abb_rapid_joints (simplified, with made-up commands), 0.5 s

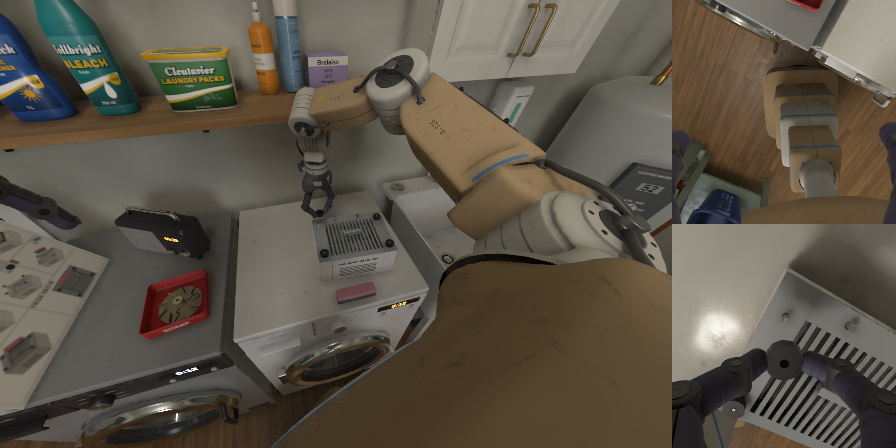R joints 108 30 -134 63 -65 29 -139, 483 -396 185, -1 0 -100, -13 -99 0, 19, tips 0 -18 146, 0 18 146. L joints 156 -10 -146 72 -35 80 -90, 399 96 486, 0 0 -100, 0 -100 0, 126, tips 0 75 146, 0 -74 147. Torso joints 621. Base. Head -45 44. Camera 76 -60 644, 51 -51 -70, -71 -71 0
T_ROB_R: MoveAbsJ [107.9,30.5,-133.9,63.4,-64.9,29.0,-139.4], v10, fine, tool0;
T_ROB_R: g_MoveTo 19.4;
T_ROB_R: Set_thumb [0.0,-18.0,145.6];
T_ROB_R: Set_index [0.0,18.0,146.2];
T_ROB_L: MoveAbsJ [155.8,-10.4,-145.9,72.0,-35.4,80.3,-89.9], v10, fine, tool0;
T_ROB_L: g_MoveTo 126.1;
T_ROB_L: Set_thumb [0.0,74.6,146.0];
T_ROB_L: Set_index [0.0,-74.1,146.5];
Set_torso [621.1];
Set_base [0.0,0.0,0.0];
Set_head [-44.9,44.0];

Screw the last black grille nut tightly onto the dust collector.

T_ROB_R: MoveAbsJ [105.1,28.4,-136.0,60.1,-60.9,29.6,-146.2], v50, fine, tool0;
T_ROB_R: g_MoveTo 4.6;
T_ROB_R: Set_thumb [0.0,-5.2,140.6];
T_ROB_R: Set_index [0.0,-0.6,138.7];
T_ROB_L: MoveAbsJ [155.8,-10.4,-145.9,72.0,-35.4,80.4,-89.9], v10, fine, tool0;
